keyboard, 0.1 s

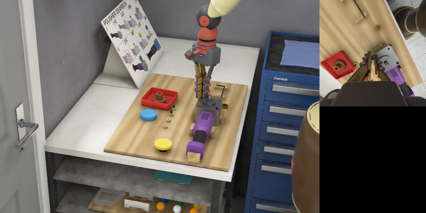R 175 848 1674, 0 100 0, 69 0 -72, 6. Base. Camera 943, 1 48 88, 100 -2 0

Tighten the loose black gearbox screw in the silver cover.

> e2 x6
